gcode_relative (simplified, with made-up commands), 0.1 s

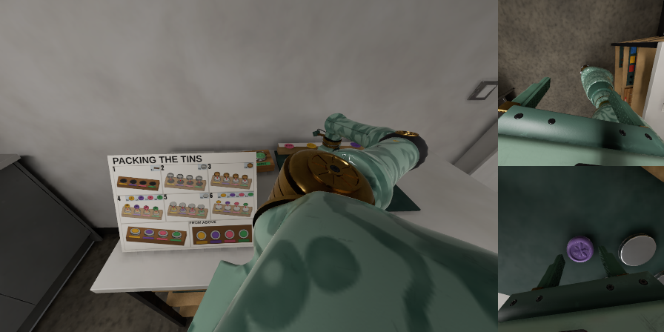R -29 -758 48, 1 -1 -100, -50 -86 0, 64. L 360 309 329, 0 0 -100, 0 -100 0, 110. Base. Head -70 39. Camera 85 -81 536, 27 -73 -63, -94 -34 0

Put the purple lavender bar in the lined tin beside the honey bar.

T1 G91 G1 X0.3 Y0.3 Z-3.1
